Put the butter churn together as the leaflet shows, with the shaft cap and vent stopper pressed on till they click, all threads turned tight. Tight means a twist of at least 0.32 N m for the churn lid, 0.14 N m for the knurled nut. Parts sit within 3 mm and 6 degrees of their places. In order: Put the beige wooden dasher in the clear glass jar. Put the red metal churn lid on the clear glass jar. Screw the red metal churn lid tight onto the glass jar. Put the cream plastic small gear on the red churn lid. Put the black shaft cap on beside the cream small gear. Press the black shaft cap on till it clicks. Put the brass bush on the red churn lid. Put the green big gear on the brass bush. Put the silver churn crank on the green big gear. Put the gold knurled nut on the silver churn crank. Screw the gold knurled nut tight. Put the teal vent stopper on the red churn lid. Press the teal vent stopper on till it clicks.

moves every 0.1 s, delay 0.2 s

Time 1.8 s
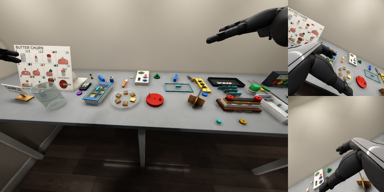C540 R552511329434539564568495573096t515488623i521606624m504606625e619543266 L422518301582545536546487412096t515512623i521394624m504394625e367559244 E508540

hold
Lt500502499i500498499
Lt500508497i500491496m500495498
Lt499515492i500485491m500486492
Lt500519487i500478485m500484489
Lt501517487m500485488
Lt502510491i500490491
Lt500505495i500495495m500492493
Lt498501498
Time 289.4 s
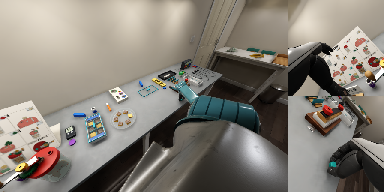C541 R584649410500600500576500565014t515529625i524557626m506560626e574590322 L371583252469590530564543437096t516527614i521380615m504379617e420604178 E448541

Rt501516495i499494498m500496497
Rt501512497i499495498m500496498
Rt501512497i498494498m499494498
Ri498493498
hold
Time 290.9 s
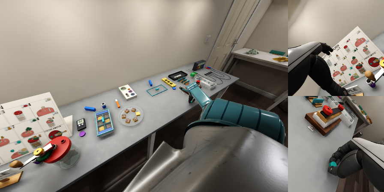C542 R621648389500600500588500547012t515531624i524556626m506559625e592589304 L379583279476590536550543425096t516527614i521380615m504379617e411603196 E460542

E640513
E626512
E600509
E566506
hold
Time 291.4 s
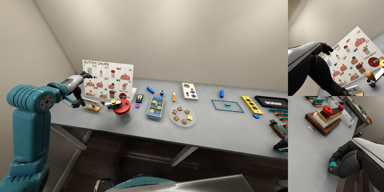C546 R696647268500600500597500476012t515531624i524556626m506559625e619588224 L444581348506590543487543411096t516527614i521380615m504379617e411602265 E502546

hold
hold
hold
hold
hold
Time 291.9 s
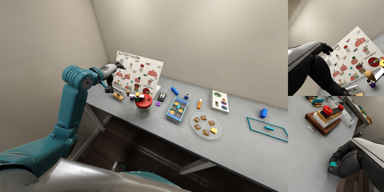C547 R700647235500600500592500460012t515531624i524556626m506559625e616588205 L464581356514590541472543414096t516527614i521380615m504379617e418602280 E512547

hold
R500498500i498492497
R500495500t501514496
R500489500m500493497
R500482500e503493492
R498475501t502515496
R495472504501498500500
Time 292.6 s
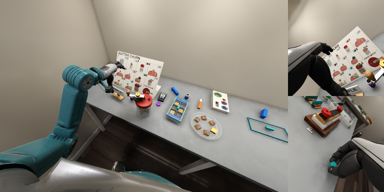C547 R700642235500600500592500460012t515531624i524556626m507559625e617586203 L464581356514590541472543414096t516527614i521380615m504379617e418602280 E512547

R488471511501494498500
R480473518501491497500t502516495i499492497
R471477525501488497500
R466479530501485496500
R463480532502483495500e491503486
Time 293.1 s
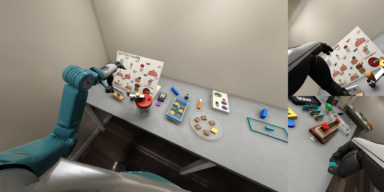C547 R691628242504600502596496472011t515531624i524556626m507559625e614586196 L464581356514590541472543414096t516527614i521380615m504379617e418602280 E512547

R463481533502483495500
R462481534502483496500
R462481534502483496500
R462481534502483496500
R463481533502483495500e502497499
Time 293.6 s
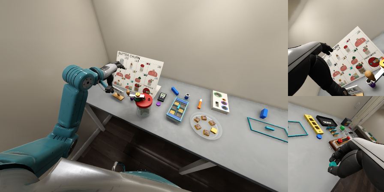C547 R672617260513599507599487502011t515531624i524556626m507559625e610588191 L464581356513590541472543414096t516527614i521380615m504379617e418602280 E512547

R463480533502483495500
R463480533501482495500
R463480534502483496500
R463481534502483496500e511494511
R463481533502483495500e513491513
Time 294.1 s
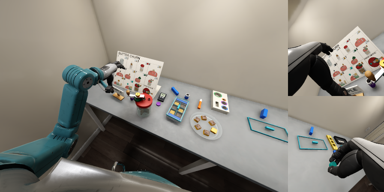C547 R652606278519597515592477533011t515531624i524556626m507559625e612586193 L464581356513590541472543414096t516527614i521380615m504379617e419602280 E512547

R463480533502483495500
R463480533502483496500
R463481533502483496500
R463481533502482495500t503516495
R463481533502482495500
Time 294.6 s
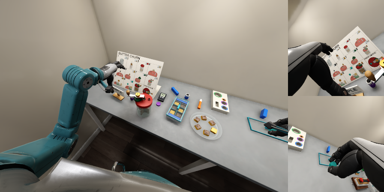C547 R631595296521595524575468558011t515531624i524556626m507559625e620582203 L464581356513590541472543414096t516527614i521380615m504379617e418602280 E512547

R462483531501483496500e511490531
R460486529500483497500
R456490526498482498500
R453494523497481499500
R452497520495481500500
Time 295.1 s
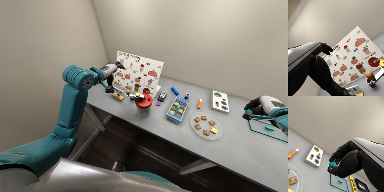C547 R610587313520593531550463579011t516531624i525556626m507559625e624579220 L464581356513590541472543414096t516527614i521380615m504379617e418602280 E512547

R451499519495482500500
R450500519495482500500
R450500519494482500500
R450499519494482500500
R450499519494481500500
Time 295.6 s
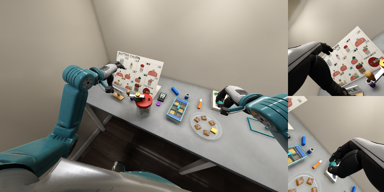C547 R583587323511596527520472594011t516531624i525556626m507559625e617584241 L464581356513590541472543414096t516527614i521380615m504379617e418602280 E512547

R450500519494481500500
R450500519495482500500
R450500519495482500500
R450500519494482500500
R450499519494482500500
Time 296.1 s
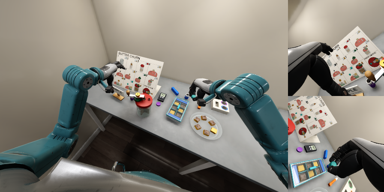C547 R556587333504598518486482597011t516531624i525556626m507559625e604584262 L464581356513590541472543414096t516527614i521380615m504379617e418602280 E512547

R450499519495481500500
R450500519495481500500
R450500519495482500500
R450500519494483500500
R451501518495483500500
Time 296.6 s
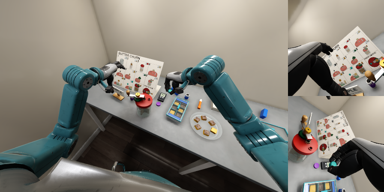C547 R525586344500600507451494587011t516531624i525556626m507559625e586579279 L464581356513590541472543414096t516527614i521380615m504379617e418602280 E512547

R458505515496485500500
R468511512497488500500
R480518508498492501500
R489524505499496501500
R496526502
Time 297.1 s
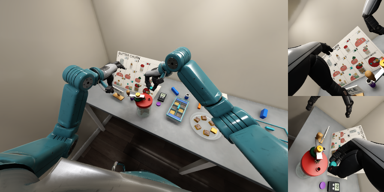C547 R508591350500600500433500574011t516531624i525556626m507559625e571573287 L464581356513590541472543414096t516527614i521380615m504379617e419602280 E512547

R499523501
R501517500
R501511500
hold
hold
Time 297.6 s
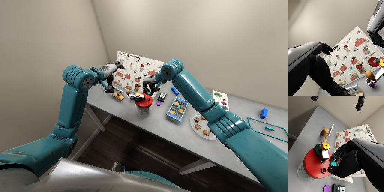C547 R507601350500600500432500574011t516531624i525556626m507559625e570578284 L464581356514590541472543414096t516527614i521380615m504379617e418602280 E512547

R500500500
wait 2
R500502500
R500504500
R501508500
R501512500
R501514500
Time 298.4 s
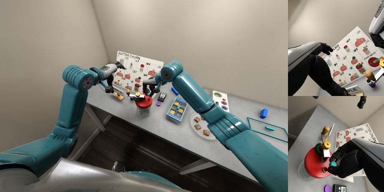C547 R507603350500600500432500574011t516531624i525556626m507559625e570579283 L464581356514590541472543414096t516527614i521380615m504379617e418602280 E512547

R501514500
R501512500
R500509499
R500506499
R500504500
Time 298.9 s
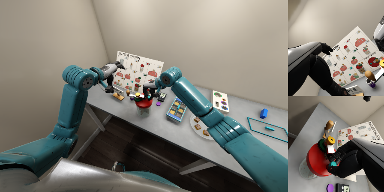C547 R508610350500600500432500574011t516531624i525556626m507559625e571582282 L464581356514590541472543414096t516527614i521380615m504379617e418602280 E512547

hold
hold
R499501500t502512497i498494498m499495498
Rt501504499i499498499m500498499
Rt500499500i500501500m500501500
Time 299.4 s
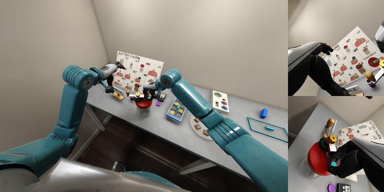C547 R508611350499600500432500574011t516531624i524556626m506559625e571582281 L464581356514590541472543414096t516527614i521380615m504379617e418602280 E512547

Rt500499500i500501500
Rt500499500i500502500m500502500
Rt500498500i500503500m500503500
Rt500495500i500508500m500506500
Rt500494500i500513500m500506500
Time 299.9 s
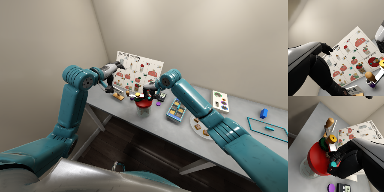C547 R508611350499600500433500574016t516529625i524557626m507562625e571582281 L464581356514590541472543414096t516527614i521380615m504379617e418602280 E512547

Rt500497500i500513499
Rt500501500i500511500
Ri500509500
Rm500499500
Ri501507501
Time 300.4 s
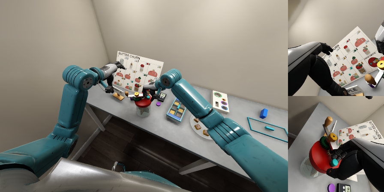C547 R508611350499600500432499574027t516525625i523567624m507569625e571582281 L464581356514590541472543414096t516527614i521380615m504379617e418602280 E512547

R499498500
R499494500i501506502
R499487501m500497499
R499480501
R499473500i501501501m500499500
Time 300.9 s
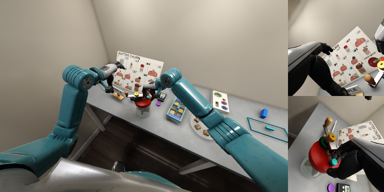C547 R508608350500600500432500574029t516526625i524572625m507567625e571581282 L464581356514590541472543414096t516527614i521380615m504379617e418602280 E512547

R499469500i501500501m500501500
R500471500i500496500
R500475500i499495499m500501500
R500482500i499495499
R500489500
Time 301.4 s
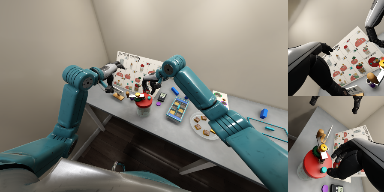C547 R508594350500600500432500574028t516526625i524570626m507567625e570575286 L464581356514590541472543414096t516527614i521380615m504379617e418602280 E512547

Ri500499500
hold
R500500500
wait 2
Lt516489505i501496498m500498499
Lt547462505i503489494m500493499
Lt562431491i504483488m500478493
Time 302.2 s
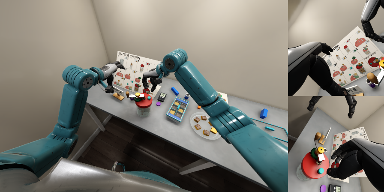C547 R508591350500600500432500574026t516526625i524567625m507567625e570573287 L464581356514590541472543414096t516527614i521380615m504379617e418602280 E512547

Lt547409469i504487490m500472488
Lt504408457i503491492
Lt479434466i502493492
Lt476465482i501494494m500496496
Lt488487492
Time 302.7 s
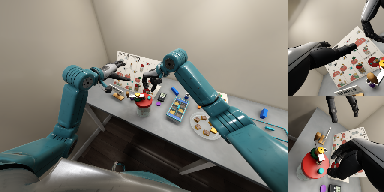C547 R508591350500600500432500574026t516526625i524567625m507567625e570573287 L464581356514590541472543414049t579420586i526361602m504349605e418602280 E512547

R500499500 Lt490495499i500499499
R500494500501500501500
R500487499503500502500
R501476499506500504500
R502466499509500505500e511494501 L501500500
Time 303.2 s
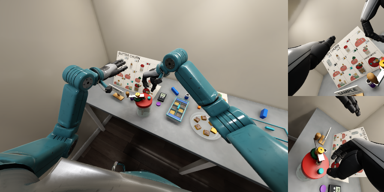C547 R507589350499600501432498574026t516526625i524567625m507567625e571573287 L464581356514590541472543414030t556396574i527357597m504347602e419602280 E512547

R502457498511500506500e514490502 L506500501500498500500
R501451498513500508500e518484503 L513500501500495500500
R502449498513500508500e522479503 L525500502501492500500
R502450498513500508500e521477503 L536500504501491500500
R501455498512500508500e520478501 L546500505501490500500
